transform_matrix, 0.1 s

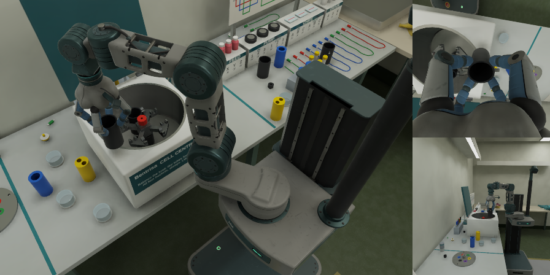R 309 -411 357, 1 0 -100, 78 -63 0, 51, tips 0 -36 156, 36 0 156, 0 34 156, -35 0 156. Base. Camera 494 269 1053, -40 -50 -77, -77 64 -1
matrix: 0.626 0.779 0.005 0.309 0.779 -0.626 0.002 -0.411 0.004 0.003 -1.000 0.357; gripper: 0.051; thumb: 0.000 -0.036 0.156; index: 0.036 0.000 0.156; middle: 0.000 0.034 0.156; ring: -0.035 0.000 0.156
base: 0.000 0.000 0.000

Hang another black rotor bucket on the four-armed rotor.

matrix: 0.670 0.743 0.005 0.255 0.743 -0.670 0.001 -0.419 0.004 0.003 -1.000 0.353; gripper: 0.037; thumb: 0.000 -0.020 0.149; index: 0.008 0.000 0.144; middle: 0.000 0.008 0.144; ring: -0.008 0.000 0.144
